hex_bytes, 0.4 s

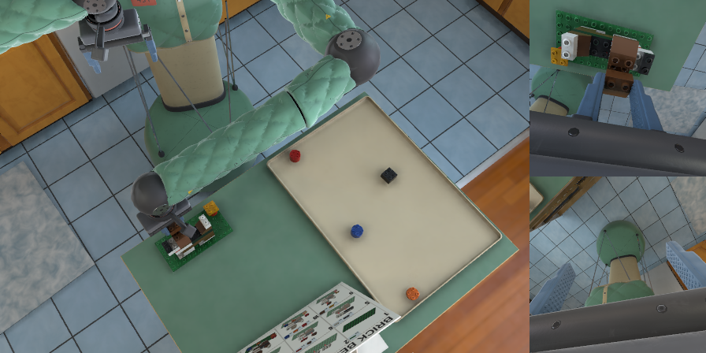R -318 886 660, 0 100 0, -97 0 -22, 110. L -253 1172 390, 0 100 0, -81 0 -59, 31. Camera 1335, -3 91 40, 100 3 0

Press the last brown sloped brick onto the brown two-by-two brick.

8008008008008008000008118028BE800800800FFF
